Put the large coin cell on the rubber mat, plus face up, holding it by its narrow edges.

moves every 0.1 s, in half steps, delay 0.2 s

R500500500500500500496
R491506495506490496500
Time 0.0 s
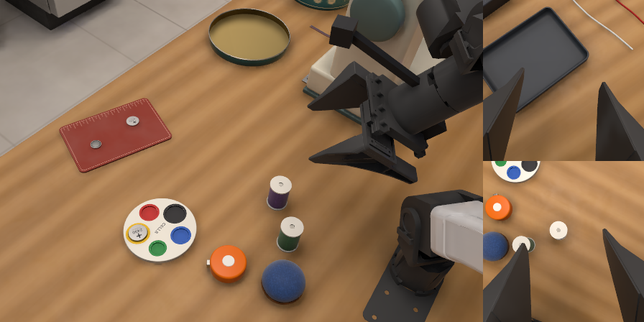C551 R528612351440580508500490600075 L423621227480574564598508520075

R480516487515472492494
R467520481529454488500
R458518481540440487495
R457514483548430486500
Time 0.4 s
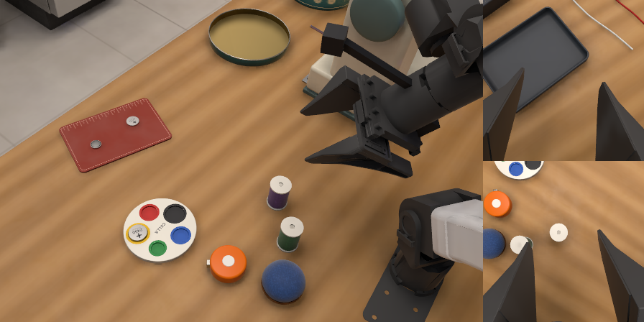C551 R525614349443582506484482597066 L423621227480574564598508520075

R459516484548428484496
R461514484550428485500
R460512486549426487496
R461512489548426489500
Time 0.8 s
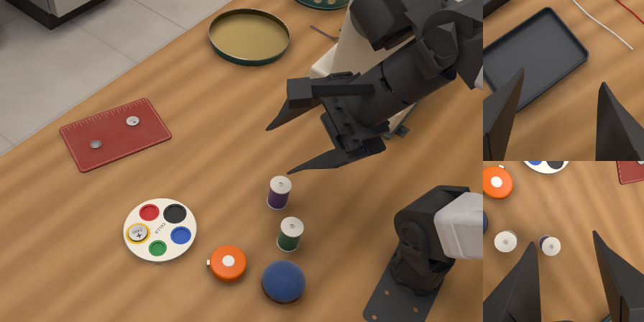C551 R518617345448585506441459569057 L423621227480574564598508520075

R461512489550426490496
R463512485551424492500
R461512484551424492496
R462512483550426494500
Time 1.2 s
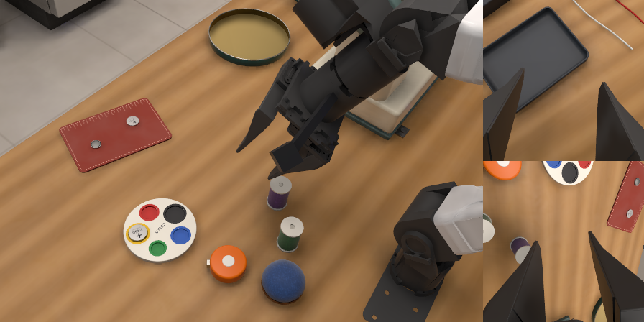C551 R511619342450586509415450518049 L423621227480574564598508520075

R460512482552426495496
R461514480552426495500
R459514479551426497495
R458518476553426498500
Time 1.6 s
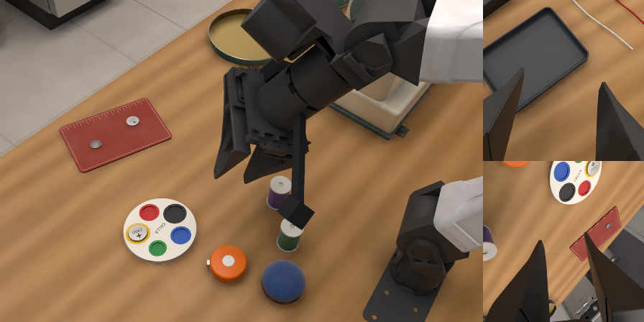C551 R504622339449585512419457461041 L423621227480574564598508520075

R460524477553426498497
R456530475552426500500
R456536473552426500500
R449538472545440500500
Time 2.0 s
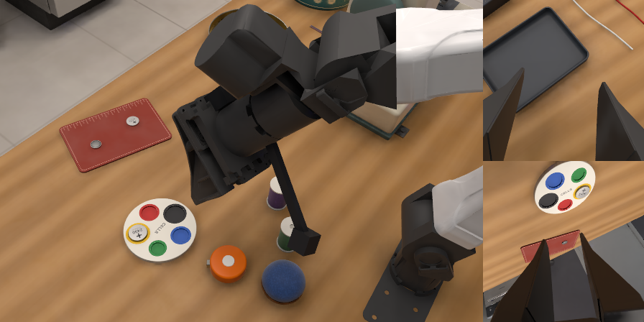C551 R496626335443581514449479416033 L423621227480574564598508520075

R445538476530460502500
R449536485515480501500
R462532492
R477522497
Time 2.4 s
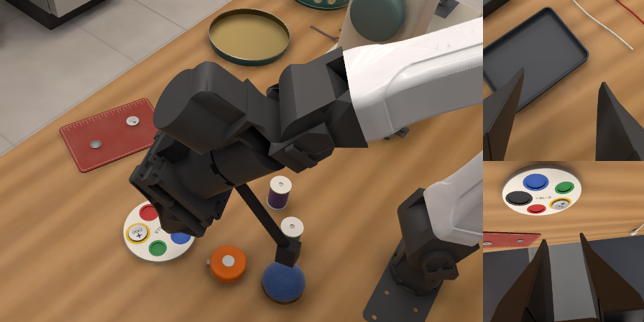C551 R486633330438577514477498403033 L423621227480574564598508520075

R487510500
hold
hold
R493500501
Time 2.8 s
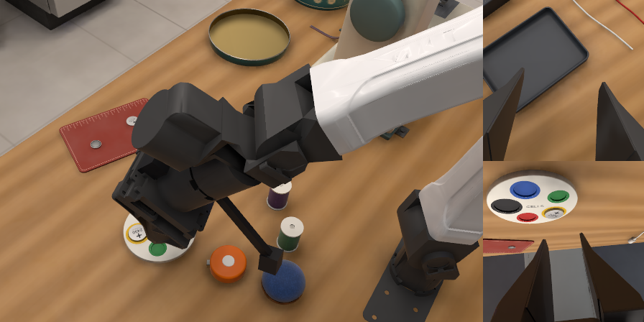C551 R484636330438578514477499403033 L423621227480574564598508520075

R485510508
R475520514500498500500
R466534523500498500500
R461540527500498500500
R468536519
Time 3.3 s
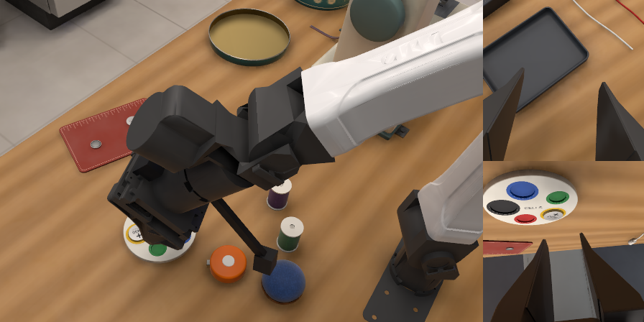C551 R480640332439578513478499403033 L423621227480574564598508520075

R476526512
R482518504
R487514504
R495512502500498500500
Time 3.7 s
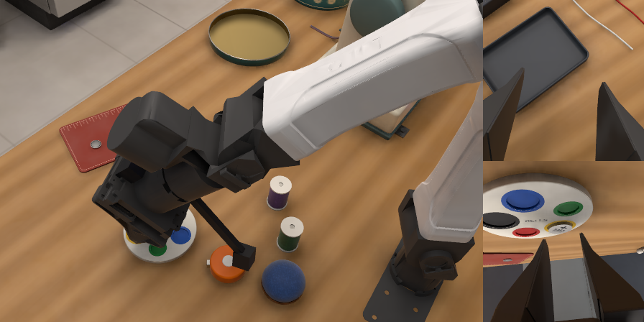C551 R476645335439578513478499402033 L423621227480574564598508520075

R503510499501498498500
R505508498
R505508503500500500488
R504506502
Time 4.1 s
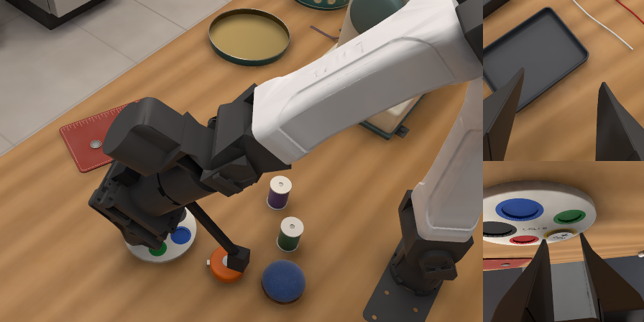C551 R476647334439578513479499402033 L423621227480574564598508520075

R505506498499500497500
R507506499500500496496
hold
R506506501499500497496
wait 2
R501494498500500500500
R496482500499500502500
R495470506
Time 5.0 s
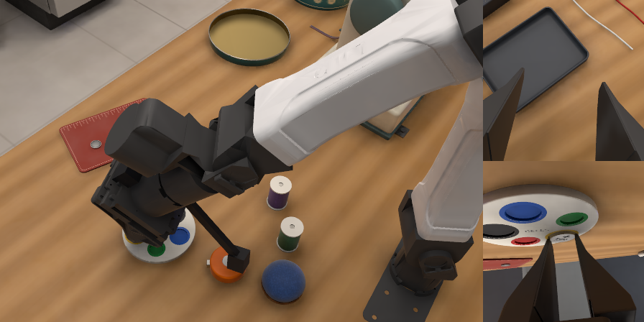C551 R475647335438578513479499402023 L423621227480574564598508520075

R494460512
R491454536
R489454562501504503500
R484466588501508503500
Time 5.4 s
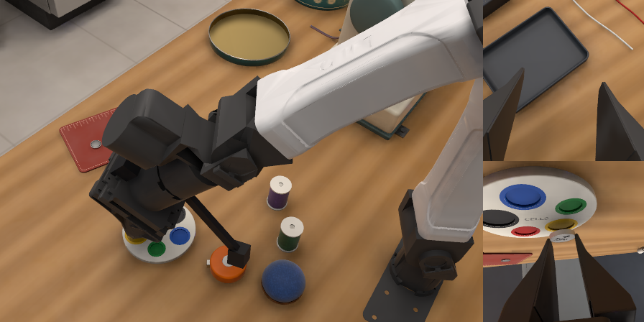C551 R475642336438578512479499402023 L423621227480574564598508520075

R481478607501512503500
R476496618502514501500
R472508616502514501500
R470522602500512500500
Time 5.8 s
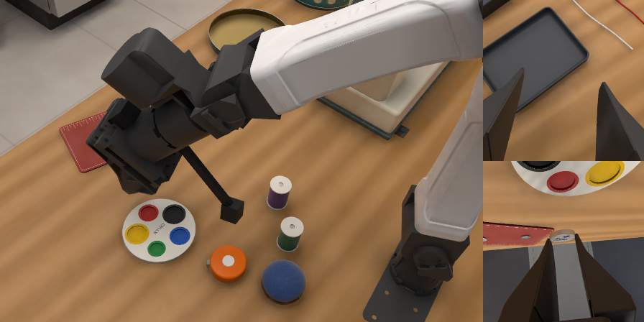C551 R472637353438576517473499404023 L423621227480574564598508520075

R470530581
R474530556
R478524534
R485514517
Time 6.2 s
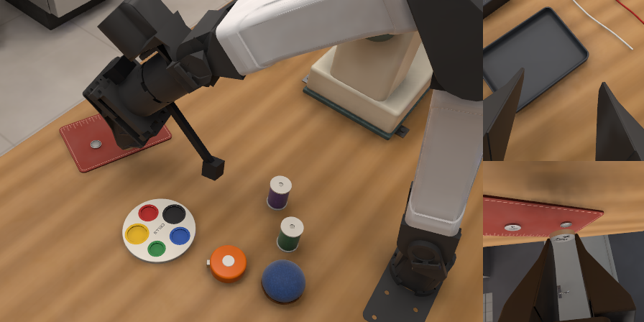C551 R467641370439577521466499406023 L423621227480574564598508520075

R489506508501500503500
hold
hold
R495510506500502500500
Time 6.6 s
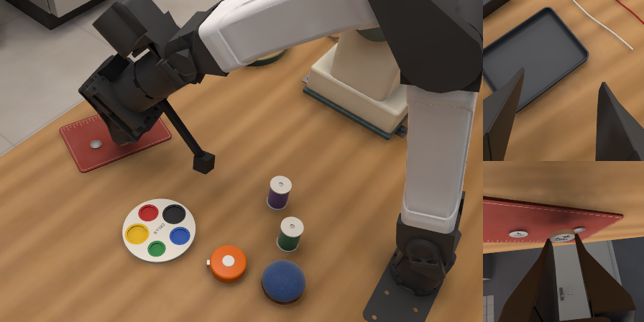C551 R465643374439576521466499406023 L423621227480574564598508520075

R492518512
R489520512
R490518511
R495514504500500500500
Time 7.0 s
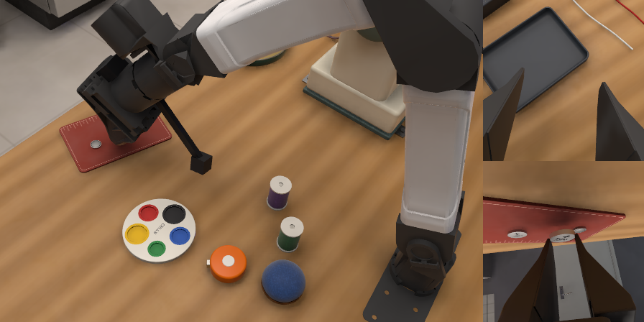C551 R464645374439576522465499406023 L423621227480574564598508520075

R502514501498500499500
R504510500
hold
hold
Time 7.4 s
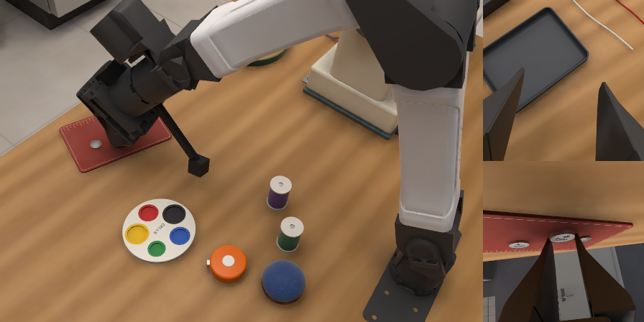C551 R463647375439576521465499406023 L423621227480574564598508520075

R504512500499500497513
hold
hold
hold
R504498500
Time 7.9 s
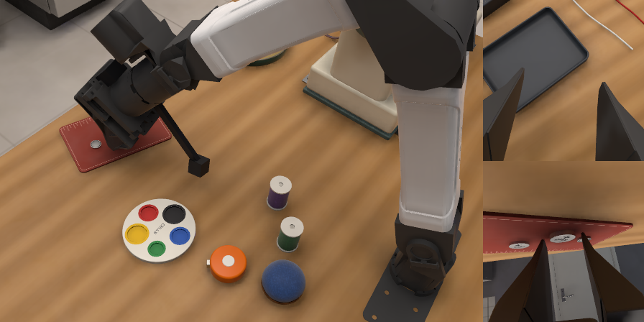C551 R463647375439577521465499406036 L423621227480574564598508520075

R503478499500500500500
R509454496500500500511
R518428496502500501500
R535416489501500498527
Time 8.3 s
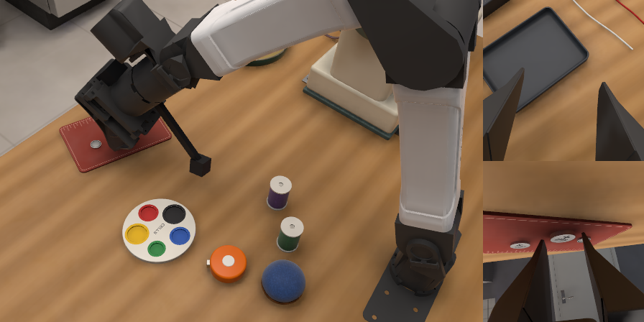C551 R465644374441578521466499406047 L423621227480574564598508520075

R557414480500500496500
R567426474500500496510
R562442476
R547466483499500497500
